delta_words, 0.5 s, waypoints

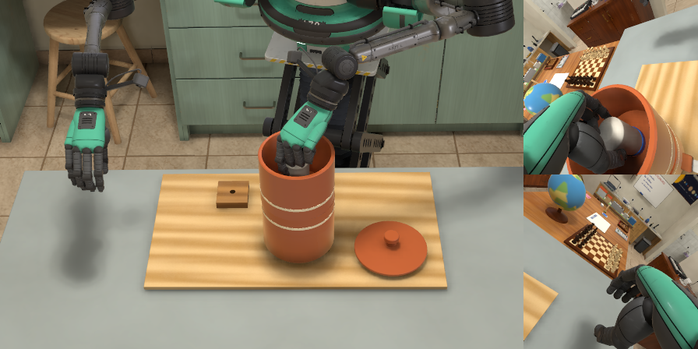R -372 1176 1261, -1 98 -21, -3 -21 -98, 50, tips 15 14 124, 21 79 125, 4 79 125, -12 80 121, -28 82 109. L 17 1162 1266, 0 100 0, 72 0 70, 29, tips 15 -16 125, 15 -77 126, 6 -44 65, -10 -42 58, -21 -40 53. Base. Camera 1398, -3 68 73, 100 4 0

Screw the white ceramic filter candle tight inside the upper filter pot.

R right 0 close 1t500501500i500500500m500500500r500500500l500500501 L right 1 down 1 near 1 cw 57 close 16t500487498i501514498m500500500r500499500l500499501 B500500500
